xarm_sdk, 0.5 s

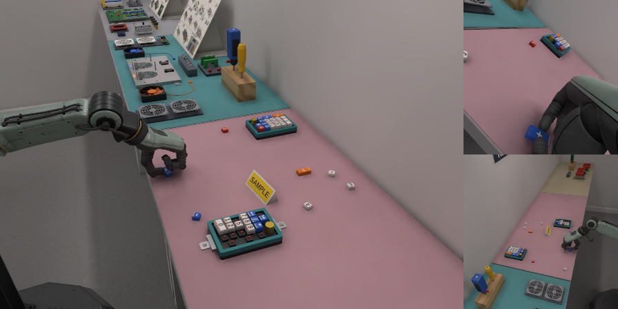R 484 183 5, 3 2 -100, 76 64 3, 3, tips 22 39 129, 24 70 131, 8 53 85, -13 49 75. Base. Camera 769 -621 603, -12 83 -54, 99 14 0
arm.set_servo_cartesian([484.4, 183.1, 5.0, 178.1, 0.3, 130.1])
arm.set_gripper_position(25)
arm.move_thumb(22.3, 38.9, 128.8)
arm.move_index(24.2, 70.2, 130.7)
arm.move_middle(8.0, 52.5, 84.5)
arm.move_ring(-13.3, 48.6, 74.8)
base.move(0.0, 0.0, 0.0)

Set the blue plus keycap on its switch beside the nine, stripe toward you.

arm.set_servo_cartesian([525.9, 144.7, 48.6, 179.6, 0.0, 111.9])
arm.set_gripper_position(0)
arm.move_thumb(22.5, 45.9, 125.7)
arm.move_index(25.0, 64.8, 128.0)
arm.move_middle(8.1, 52.5, 77.3)
arm.move_ring(-13.3, 49.7, 70.4)
base.move(0.1, 0.0, 0.0)
